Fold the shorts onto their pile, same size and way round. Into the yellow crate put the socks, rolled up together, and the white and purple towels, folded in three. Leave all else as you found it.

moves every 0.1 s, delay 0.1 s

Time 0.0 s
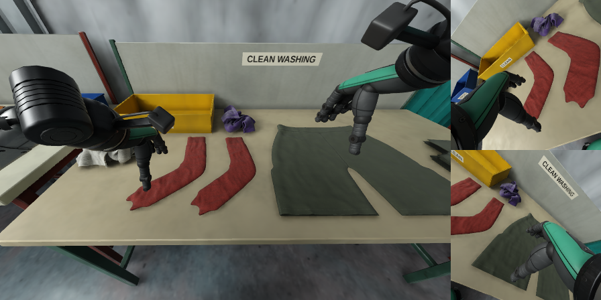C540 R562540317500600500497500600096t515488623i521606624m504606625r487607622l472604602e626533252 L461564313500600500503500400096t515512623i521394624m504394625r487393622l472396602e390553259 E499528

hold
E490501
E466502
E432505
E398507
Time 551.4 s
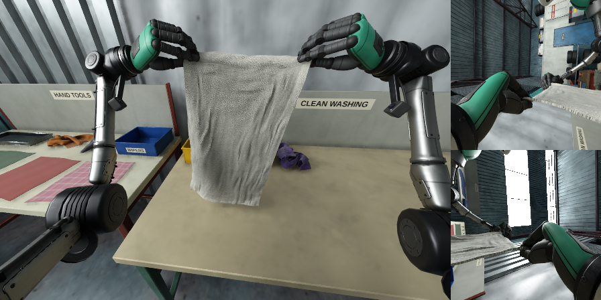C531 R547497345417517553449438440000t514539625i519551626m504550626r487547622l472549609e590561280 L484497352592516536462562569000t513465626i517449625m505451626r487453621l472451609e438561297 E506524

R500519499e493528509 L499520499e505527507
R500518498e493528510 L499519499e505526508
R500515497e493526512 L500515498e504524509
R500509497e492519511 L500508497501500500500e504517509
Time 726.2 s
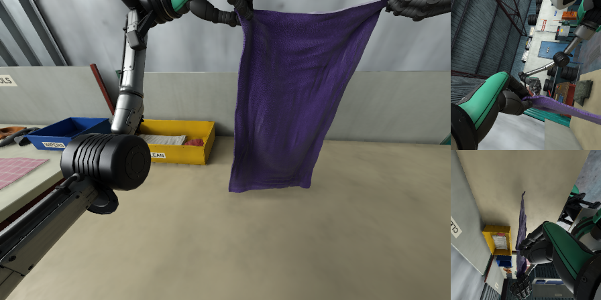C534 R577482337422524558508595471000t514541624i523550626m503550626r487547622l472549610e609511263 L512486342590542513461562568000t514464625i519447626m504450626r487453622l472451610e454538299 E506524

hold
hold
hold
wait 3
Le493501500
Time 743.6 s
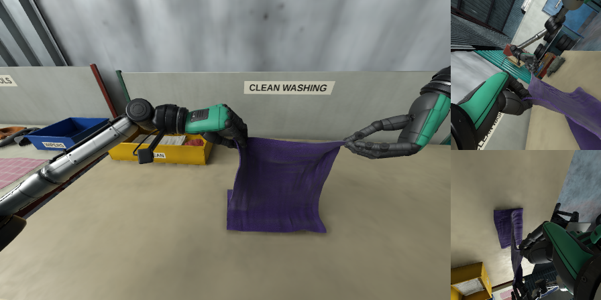C534 R576545324423548541518579441000t514541624i523550626m503550626r487547622l472549610e627531243 L511548330566571525424562521000t514464625i519447626m504450626r487453622l472451610e400557277 E506524

R501523517496504499500 L502522517496493502500
R500525516496504499500 L502524516495493503500e502500502
R501524514496504498500 L502523515495494503500e502499503
R501522512496504498500 L502522512496495502500
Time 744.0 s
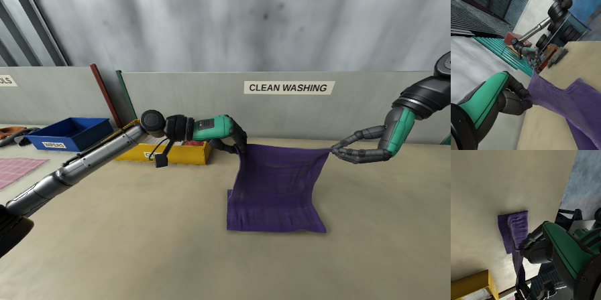C534 R577555331426552542516575436000t514541624i523550626m503550626r487547622l472549610e625533248 L512558337561575525421560510000t514464625i519448626m504450626r487453622l472451610e402558278 E506524

R501518508497503499500 L501518509497496502500
R500513506498502499500 L501513506498497502500
R500506503 L500506503499498501500
R500502501
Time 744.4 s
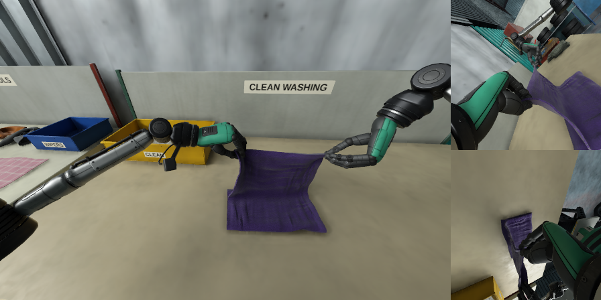C535 R577562334429556543515572432000t514541624i523550626m503550626r487547622l472549610e623534251 L512564340557578525419559503000t513464625i519448626m504450626r487453622l472451610e403559279 E506524

hold
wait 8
R500502502 L500502502500499500500
R500506505499501500500 L500505504499498500500
R499510509498501500500 L500510508499497500500
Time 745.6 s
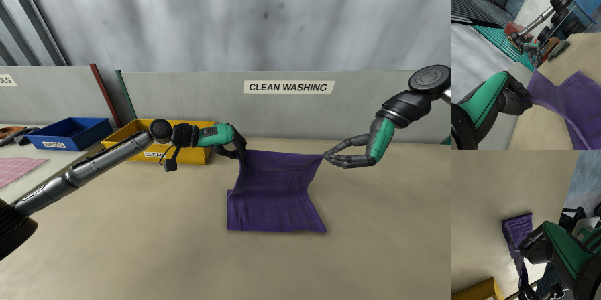C535 R577562335429556543515572432000t514541624i523550626m503550626r487547622l472549610e623535252 L512565341557578526419559502000t513464625i519448626m504450626r487453622l472451610e403559279 E506524

R499513513498502500500e494499510 L500512511499495500500
R499515515498502500500 L500515513498494500500
R499516516498502500500 L500515513498494500500
R499517517498502499500 L500516514498495500500
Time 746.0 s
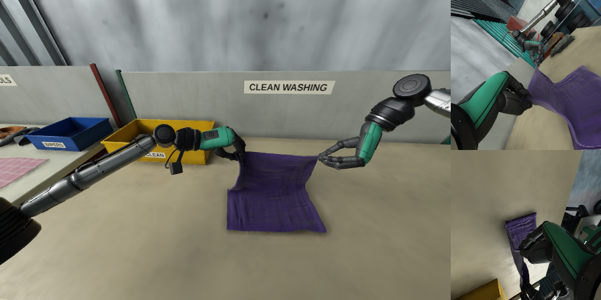C535 R577568340429557543514570430000t514541624i523550626m503550626r487547622l472549610e620535256 L512570345556578527419559496000t513464625i519448626m504450626r487453622l472451610e404560279 E506524

R499517518498503499500 L500516515498495500500
R499517518498503499500 L499517516498494500500
R499517517 L500517515499493500500
R498516517498502500500 L500516515498494500500
